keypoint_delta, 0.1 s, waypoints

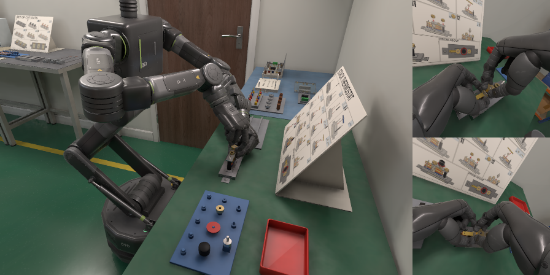R 96 425 699, 1 100 0, 76 0 -65, 7, tips 14 35 124, 24 51 124, 6 61 125, -10 42 57, -22 41 51. L 98 457 699, -55 47 -69, -78 0 62, 5, tips 16 -32 124, 15 -61 125, 7 -44 65, -10 -42 57, -21 -41 52. Base. Camera 491, 1 50 87, 100 -1 0

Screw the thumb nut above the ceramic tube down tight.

R500501500504499495494499504t500499500i500501500m501500500r500499501l500500500 L501501500503498497494498503t501492498i500505498m500500500r500500500l500500500 B500500500
